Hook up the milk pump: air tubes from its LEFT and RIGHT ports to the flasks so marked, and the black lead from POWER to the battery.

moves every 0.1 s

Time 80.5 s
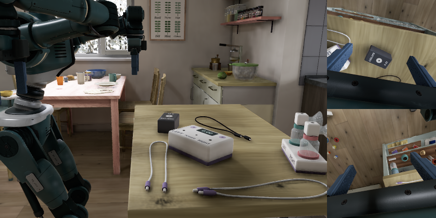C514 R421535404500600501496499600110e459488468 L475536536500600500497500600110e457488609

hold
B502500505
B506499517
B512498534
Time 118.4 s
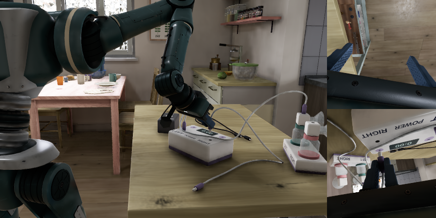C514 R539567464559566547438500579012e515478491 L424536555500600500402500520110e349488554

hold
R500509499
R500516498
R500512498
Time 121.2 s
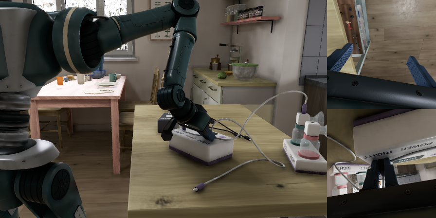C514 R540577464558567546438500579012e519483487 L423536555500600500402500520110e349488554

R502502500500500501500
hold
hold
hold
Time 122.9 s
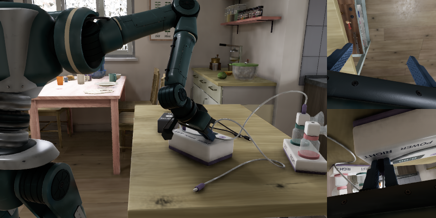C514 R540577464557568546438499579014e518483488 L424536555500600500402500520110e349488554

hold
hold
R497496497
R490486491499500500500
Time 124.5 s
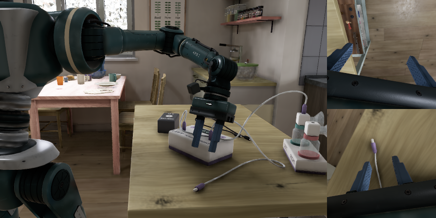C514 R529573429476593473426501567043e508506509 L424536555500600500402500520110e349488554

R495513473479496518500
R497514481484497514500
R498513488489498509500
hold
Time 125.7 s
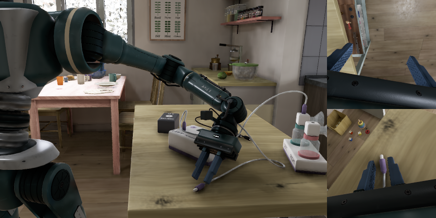C514 R526589418453571447426500567025e509528503 L424536555500600500402500520110e349488554

R499514500
R500507501
hold
R501502500500500500475
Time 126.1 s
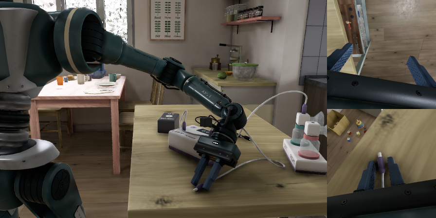C514 R526594417452571448427500568025e509530502 L424536555500600500402500520110e349488554

hold
R500502501
hold
hold
hold
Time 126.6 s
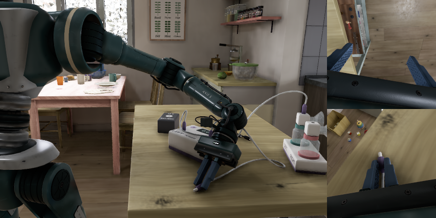C514 R526594417452570448427500568012e509530502 L424536555500600500402500520110e349489554

R499493501
R499478501
R500468500
R500469500
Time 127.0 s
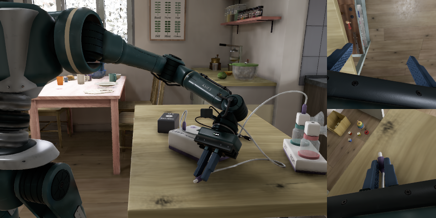C514 R526586418452571448427500568012e509527504 L424536555500600500402500520110e349488554

R499478499
hold
R500498500
hold
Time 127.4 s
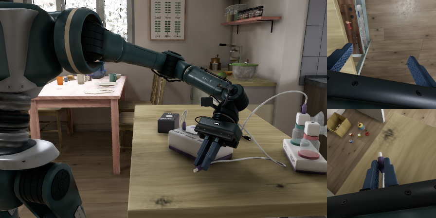C514 R526581417452571448427500568012e509524505 L424536555500600500402500520110e349488554

hold
R504487501503499497500e503486502
R509473503506499495500e505474503
R516461506509498491500
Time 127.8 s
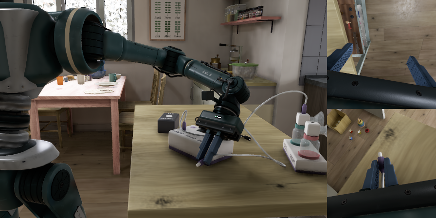C514 R527577418454573450426500567012e510519505 L424536555500600500402500520110e349489554

R525454509513497489500
R534453512516497486500
R541456514518496484500
R549461517521495483500
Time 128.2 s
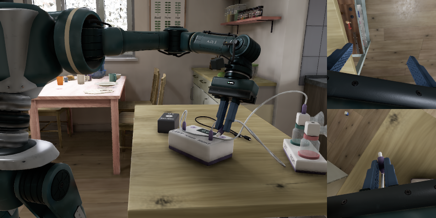C514 R539558423471589465423500564012e513501503 L424536555500600500402500520110e349489554

R554466519523495482500
R558474520523496482500
R562479522524496482500
R563486524525495482500
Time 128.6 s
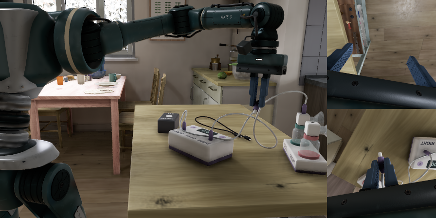C514 R563544431496600496419499558012e518487490 L424536555500600500402500520110e349489554

R563491525525495482500
R563496525526495482500
R563501524526495483500
R558509522525496484500
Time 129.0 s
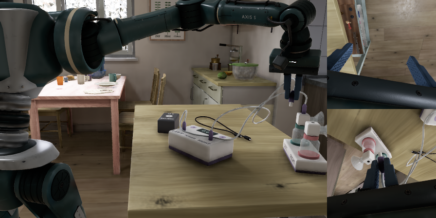C514 R593540443521590538414499550012e524484471 L424536555500600500402500520110e349489554

R551514520523496486500
R537516516518497489500
R524515511512499492500
R512509506507500496500
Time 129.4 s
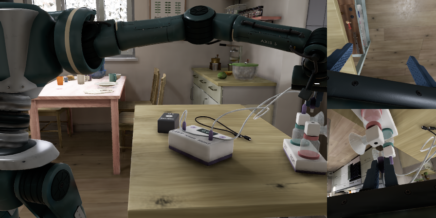C514 R608546449531574560411500546012e527494454 L424536554500600500402500520110e349489554

hold
hold
hold
R501509500
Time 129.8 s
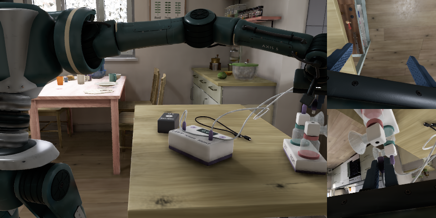C514 R610547450532571563411500546012e527495452 L424536555500600500402500520110e349489554

R502516499
R501513498
hold
hold
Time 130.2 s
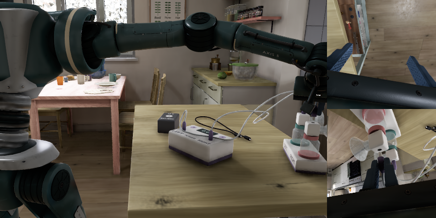C514 R610552450532571563411500546012e527498450 L424536555500600500402500520110e349489554

R500500500
hold
hold
hold
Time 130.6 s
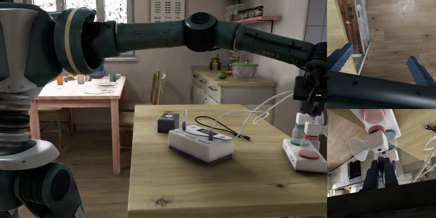C514 R610552450532571563411500546012e527498450 L424536555500600500402500520110e349489554

R500501500
R500504500
R500505501
R501505502
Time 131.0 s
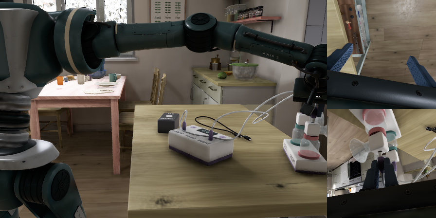C514 R610553450533571563411500546012e527498450 L424536555500600500402500520110e349489554

R502504504
R502503504
R501503502
R500504500
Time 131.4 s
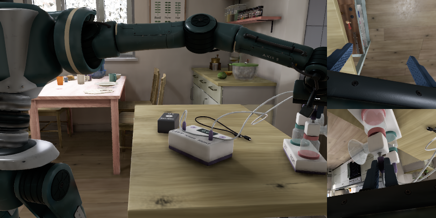C514 R611554451533571563411500546012e527499450 L424536555500600500402500520110e349489554

R500506498
R500508498499500501500
R500509497
R500509497498500501500
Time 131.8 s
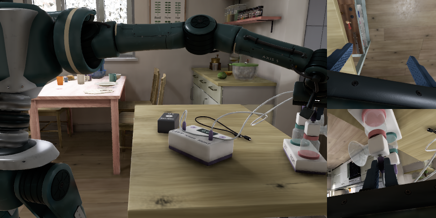C514 R611555451533571563411500546012e527500449 L424536555500600500402500520110e349489554

R500511496498500502500
R500513495498501503500
R500514494497501503500
R500513493
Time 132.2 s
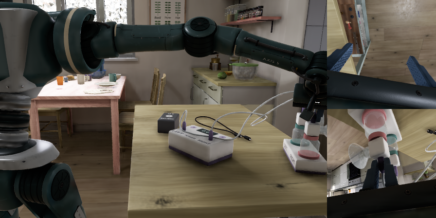C514 R611557451532571563411500546012e527501447 L424536555500600500402500520110e349489554

R500515493497501503500
R500517492497501503500
R501518492
R501518492
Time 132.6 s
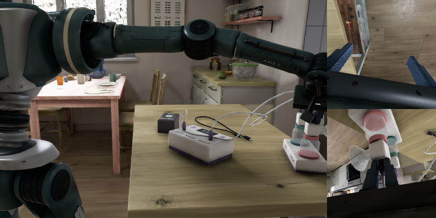C514 R611558451531572562411499545012e527503445 L423536555500600500402500520110e349489554

R501519492
R501522492
R501524492
R504505500500500501500
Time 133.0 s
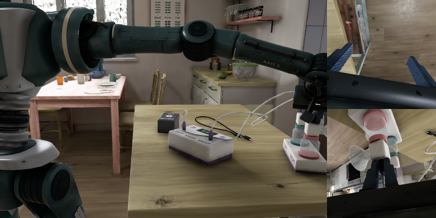C514 R611558451531571563411499545012e527504444 L423536555500600500402500520110e349489554

hold
hold
hold
hold
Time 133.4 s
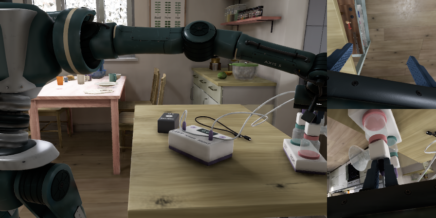C514 R611558451530572563410498544012e527504445 L423536554500600500402500520110e349489554

hold
R503501500
R503496500
hold
